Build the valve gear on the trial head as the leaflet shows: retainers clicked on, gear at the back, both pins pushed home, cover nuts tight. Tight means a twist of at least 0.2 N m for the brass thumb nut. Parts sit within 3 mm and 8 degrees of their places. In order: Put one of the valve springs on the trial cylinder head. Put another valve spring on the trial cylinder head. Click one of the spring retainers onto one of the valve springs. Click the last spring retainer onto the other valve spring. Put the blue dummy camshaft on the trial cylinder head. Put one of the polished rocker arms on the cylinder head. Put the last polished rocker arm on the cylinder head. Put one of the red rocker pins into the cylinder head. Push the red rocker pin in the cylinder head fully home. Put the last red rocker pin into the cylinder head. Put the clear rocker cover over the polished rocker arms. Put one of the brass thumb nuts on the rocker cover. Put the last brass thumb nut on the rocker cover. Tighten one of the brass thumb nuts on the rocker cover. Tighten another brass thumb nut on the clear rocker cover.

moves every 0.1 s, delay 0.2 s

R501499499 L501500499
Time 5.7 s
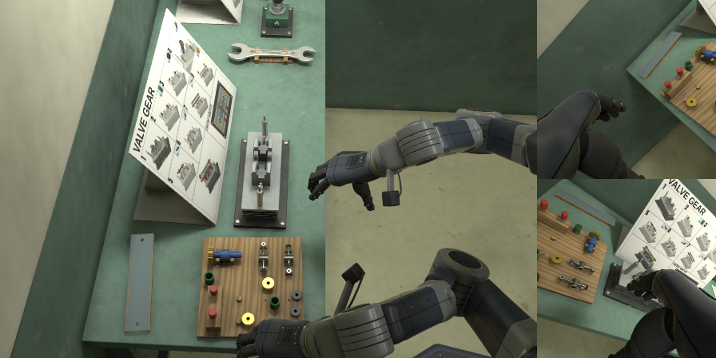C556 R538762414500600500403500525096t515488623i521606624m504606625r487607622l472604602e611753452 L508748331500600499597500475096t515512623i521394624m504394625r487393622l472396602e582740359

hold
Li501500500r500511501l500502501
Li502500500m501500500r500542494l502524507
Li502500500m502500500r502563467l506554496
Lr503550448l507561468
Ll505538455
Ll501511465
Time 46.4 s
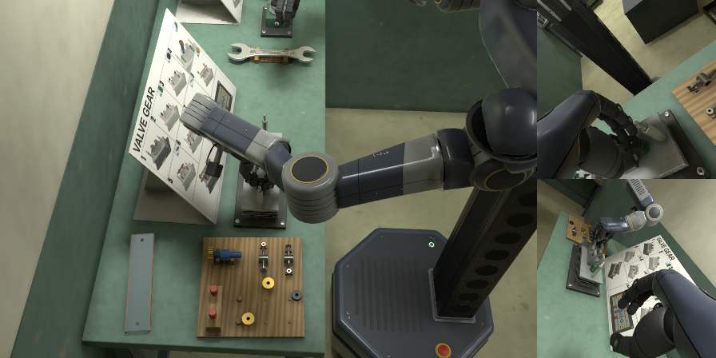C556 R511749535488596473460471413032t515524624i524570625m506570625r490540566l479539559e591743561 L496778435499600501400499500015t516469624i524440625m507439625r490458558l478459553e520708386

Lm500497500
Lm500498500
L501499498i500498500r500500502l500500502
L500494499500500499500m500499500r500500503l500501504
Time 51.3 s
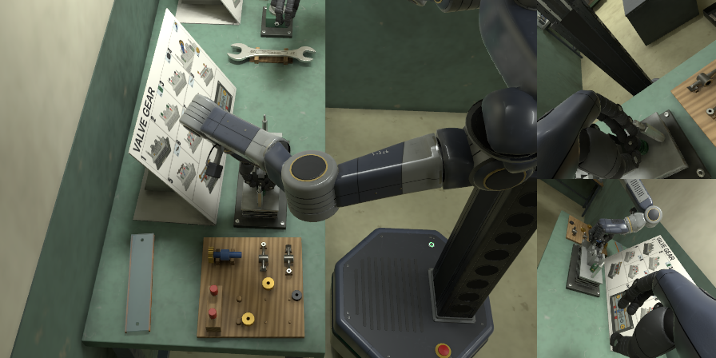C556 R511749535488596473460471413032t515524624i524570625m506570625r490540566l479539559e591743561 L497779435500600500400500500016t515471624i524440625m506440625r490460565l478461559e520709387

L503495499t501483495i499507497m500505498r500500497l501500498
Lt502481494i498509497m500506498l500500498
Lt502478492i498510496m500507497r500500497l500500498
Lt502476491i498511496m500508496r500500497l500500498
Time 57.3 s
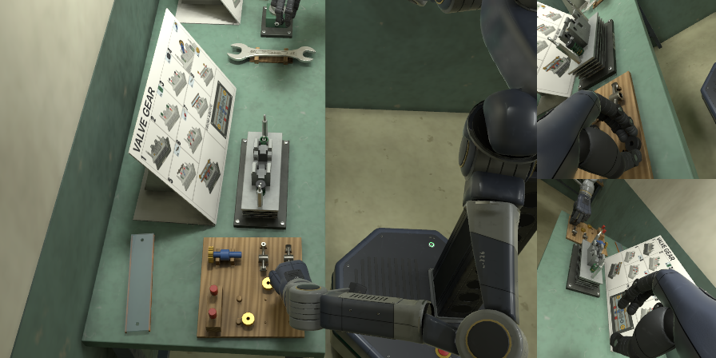C556 R511749535488596474460471413032t515524624i524570625m506570625r490540566l479539559e591743561 L516798378500600499522499402015t515471625i524441625m507440625r490460563l479460557e585718325

Lr500500497l500499498
L501498502
L501492501r499499498l500499498
L500482503501499500500
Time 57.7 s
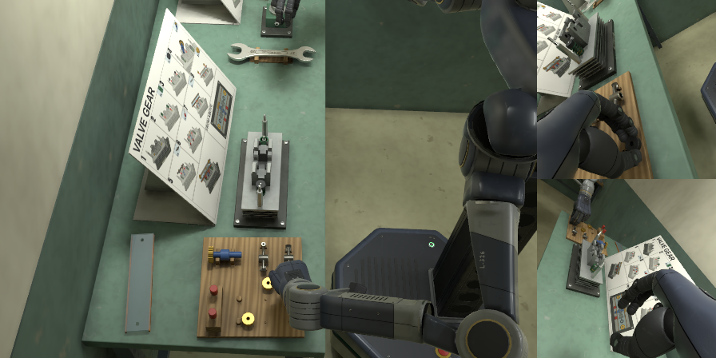C556 R511749535488596474460471413032t515524624i524570625m506570625r490540566l479539559e591743561 L516798378500600499522499402015t515470625i524441626m507440625r491460560l478460554e585718325

L500472509501496500500t500491498r500498499e499482496
L498466519500492500500
L496466531500488500500r500499501l501500501
L494467538500486500500
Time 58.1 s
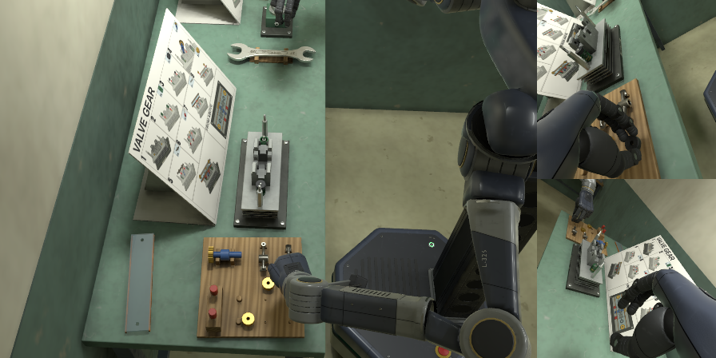C556 R511748535488596474460471413032t515524624i524570625m506570625r490540566l479539559e591743561 L516789381500600500526500403015t515470625i524440626m507440625r490459558l478459553e584711323

L493467540500485500500e475466502
L493471541500484500500e467460507
L494477541500484500500e462459513
L495483542501485500500t501489497m499505498e461469517
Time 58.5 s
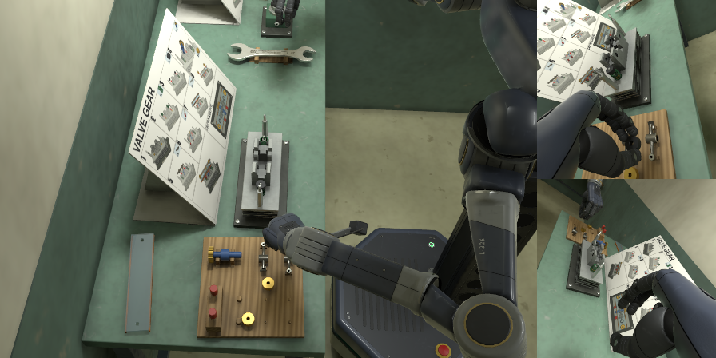C556 R511749535488596474460471413032t515524624i524570625m506570625r490540566l479539559e591743561 L513776396500600500543500410015t515470625i524441626m507440625r490458559l479459554e578701323

L495490544501486500500r500500499l500500499e462496518
L493495545501485500500e461515520
L492498546501484500500i499505498
L491499549501484500500r500499499l500500499
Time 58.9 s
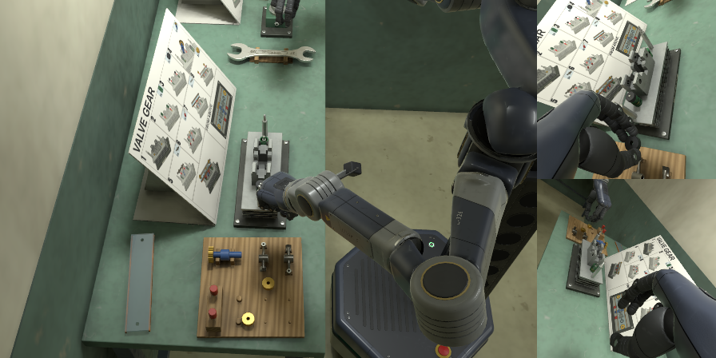C556 R511749535488596474460471413032t515524624i524570625m506570625r490540566l479539559e591743561 L509768417500600500564500423014t515469625i524440626m506440625r490458559l479459553e556692332

L491499550500484501500
L492499550500484501500e457522549
L492499551500484500500e460515556
L492500550500484500500t501490498e466513559
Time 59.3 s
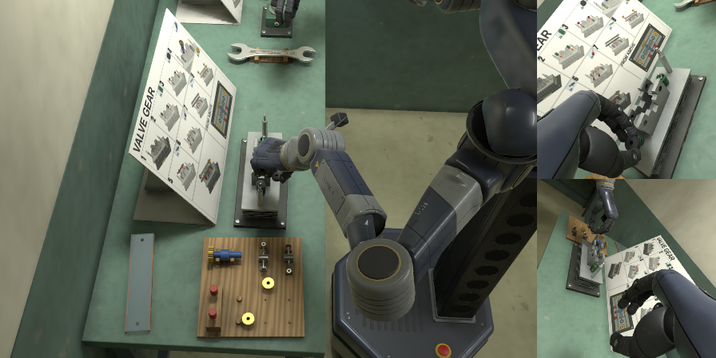C556 R511749535488596474460471413032t515524624i524570625m506570625r490540566l479539559e591743561 L504768437500600500579500438014t515469625i524440625m506440625r490458558l478459552e540701344

L493503549500484501500e473513561
L493507545500485501500e480510559
L496511531500487500500t501489497
L499515515501489500500
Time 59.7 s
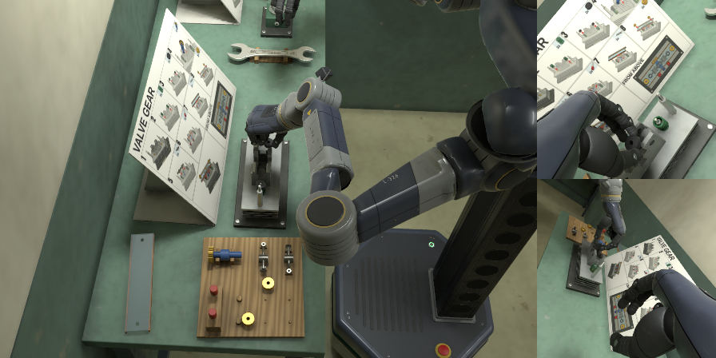C556 R511749535488596474460471413032t515524624i524570625m506570625r490540566l479539559e591743561 L500768459500600500591500460014t515469625i524441625m506440625r490457558l478459552e525708369

L500510504501494501500t501490497
L501503499500498501500t501492498i499504499m500505499r500501501l500500501
hold
L501499499
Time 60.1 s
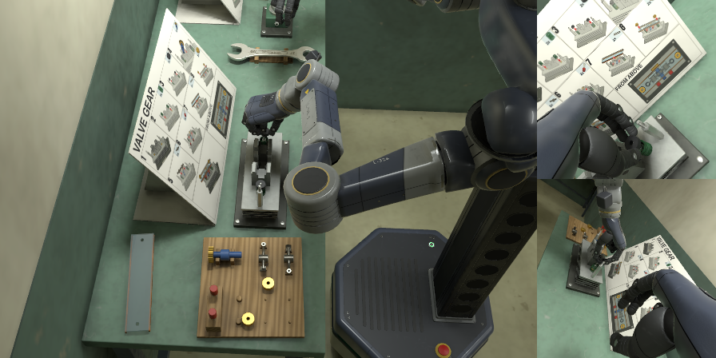C556 R511749535488596474460471413032t515524624i524570625m506570625r490540566l479539559e591743561 L498774469500600500597500475014t515469625i524440625m506440625r490457558l478459552e521712383

Lr500500501
hold
L500499499
hold
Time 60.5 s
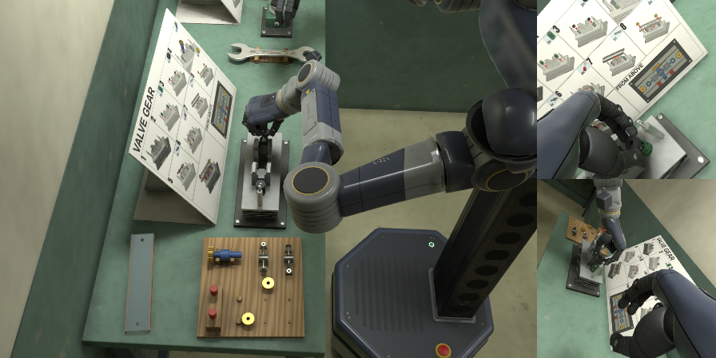C556 R511749535488596473460471413032t515524624i524570625m506570625r490540566l479539559e591743561 L498774469499600500597501475015t515470625i523440626m506440626r490458559l478459553e521712383

hold
hold
L500502498
L500505497500500501500
L500506497
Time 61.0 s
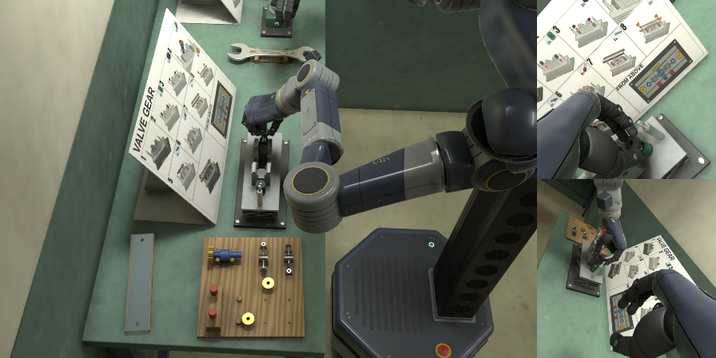C556 R511749535488596474460471413032t515524624i524570625m506570625r490540566l479539559e591743561 L498774469499600500597501475015t515470625i523440626m506440626r490458559l478459553e521712383

L501505498
L501505499
L501505499
L501503499
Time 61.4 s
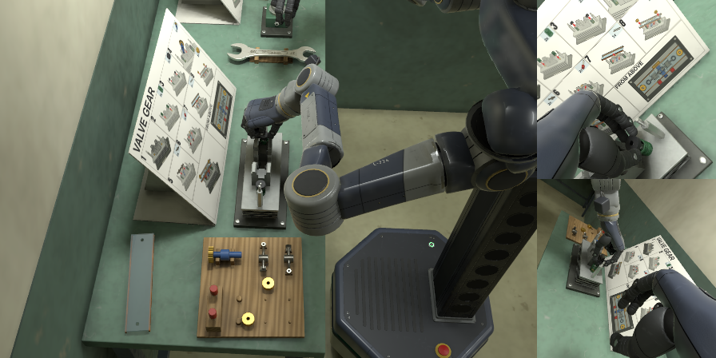C556 R511749535488596474460471413032t515524624i524570625m506570625r490540566l479539559e591743561 L497776468499600500597501475015t515470625i523440626m506440626r490458559l478459553e522713383

hold
hold
Lt500493498i500503499m500504498l501500501
Lt500498500i500501500m500501500l500500501
Lt500501500i500499500m500499500l500500499
